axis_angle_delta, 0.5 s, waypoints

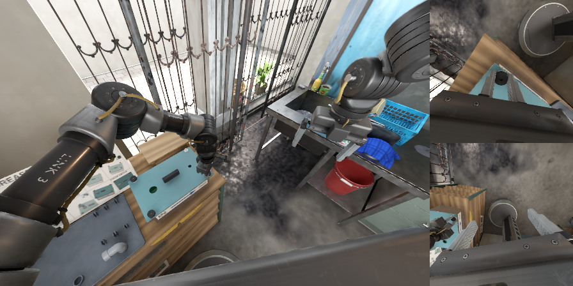R 357 -351 431, 0 0 -100, -58 -81 0, 110. L 488 -35 155, 0 0 -100, -85 52 0, 25. Base. Camera 128 -13 767, 66 -10 -74, -15 -99 0

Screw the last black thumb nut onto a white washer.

right position: 0.0 0.1 0.0
left position: 0.1 0.0 0.1; rotation: 0.09 0.03 -1.00 0.5; gripper: 3.6
base: 0.0 0.0 0.0
